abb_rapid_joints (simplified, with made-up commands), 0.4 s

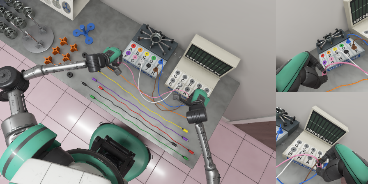R joints 59 51 -57 106 44 -72 56, 558 -186 996, 4 11 -99, 100 -8 3, 3, tips 16 34 124, 16 57 126, 7 45 64, -10 42 57, -22 42 51. L joints 70 64 -71 115 50 -66 62, 518 216 997, 3 -11 -99, -100 -8 -2, 2, tips 15 -35 124, 16 -59 126, 7 -45 64, -10 -43 57, -22 -41 52. Torso joints 312. Base. Camera 275 -58 1877, 18 12 -98, 54 -84 0
T_ROB_R: MoveAbsJ [59.4,50.9,-56.7,106.1,44.1,-72.3,55.8], v10, fine, tool0;
T_ROB_R: g_MoveTo 2.6;
T_ROB_R: Set_thumb [15.6,33.6,123.8];
T_ROB_R: Set_index [16.2,57.3,125.6];
T_ROB_R: Set_middle [6.6,45.1,63.6];
T_ROB_R: Set_ring [-10.5,42.4,56.6];
T_ROB_R: Set_little [-21.7,41.6,51.3];
T_ROB_L: MoveAbsJ [69.8,64.3,-71.3,115.2,50.3,-65.7,62.0], v10, fine, tool0;
T_ROB_L: g_MoveTo 1.6;
T_ROB_L: Set_thumb [15.2,-35.1,124.4];
T_ROB_L: Set_index [15.8,-58.8,126.2];
T_ROB_L: Set_middle [6.5,-44.5,64.1];
T_ROB_L: Set_ring [-9.9,-42.6,56.8];
T_ROB_L: Set_little [-21.8,-41.3,51.7];
Set_torso [312.5];
Set_base [0.0,0.0,0.0];

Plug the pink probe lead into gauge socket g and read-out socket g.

T_ROB_R: MoveAbsJ [60.1,35.8,-54.7,84.9,47.0,-59.7,54.7], v300, fine, tool0;
T_ROB_R: g_MoveTo 0.0;
T_ROB_R: Set_thumb [17.1,43.8,120.7];
T_ROB_R: Set_index [17.8,47.1,122.1];
T_ROB_R: Set_middle [6.6,45.0,63.4];
T_ROB_R: Set_ring [-10.3,43.4,56.0];
T_ROB_R: Set_little [-21.3,41.6,51.1];
T_ROB_L: MoveAbsJ [66.7,56.7,-68.7,95.2,61.2,-48.8,54.8], v200, fine, tool0;
T_ROB_L: g_MoveTo 0.0;
T_ROB_L: Set_thumb [16.6,-47.7,120.5];
T_ROB_L: Set_index [17.6,-45.7,121.7];
T_ROB_L: Set_middle [6.5,-44.5,63.9];
T_ROB_L: Set_ring [-9.9,-42.6,56.5];
T_ROB_L: Set_little [-21.5,-41.3,51.5];
Set_base [-0.1,0.1,0.0];
